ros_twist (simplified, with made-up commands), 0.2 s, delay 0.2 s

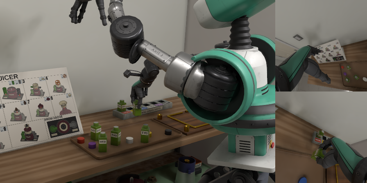R 553 -318 101, -1 0 -100, 77 -64 -1, 26, tips 16 27 124, 24 68 125, 6 68 125, -10 40 60, -21 40 54. L 596 -13 493, 0 0 -100, -100 0 0, 96, tips 15 12 123, 21 -106 124, 4 -106 125, -13 -107 122, -28 -104 102. Base. Camera -231 1146 637, 46 -85 -27, -87 -48 4

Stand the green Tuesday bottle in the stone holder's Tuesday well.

right_twist: {linear: {x: 0.151, y: -0.178, z: 0.032}, angular: {x: -0.04, y: -0.01, z: 0.46}}
right_gripper: {position: 0.011}
right_thumb: {thumb_x: 0.000, thumb_y: 0.000, thumb_z: 0.000}
right_index: {index_x: 0.000, index_y: 0.000, index_z: 0.000}
right_middle: {middle_x: 0.000, middle_y: 0.000, middle_z: 0.000}
right_ring: {ring_x: 0.000, ring_y: 0.000, ring_z: 0.000}
right_little: {little_x: 0.000, little_y: 0.000, little_z: 0.000}
left_twist: {linear: {x: 0.000, y: 0.000, z: 0.000}, angular: {x: 0.00, y: 0.00, z: 0.00}}
left_gripper: {position: 0.096}
left_thumb: {thumb_x: 0.000, thumb_y: 0.000, thumb_z: 0.000}
left_index: {index_x: 0.000, index_y: 0.000, index_z: 0.000}
left_middle: {middle_x: 0.000, middle_y: 0.000, middle_z: 0.000}
left_ring: {ring_x: 0.000, ring_y: 0.000, ring_z: 0.000}
left_little: {little_x: 0.000, little_y: 0.000, little_z: 0.000}
cmd_vel: {linear: {x: 0.000, y: 0.000}, angular: {z: 0.00}}
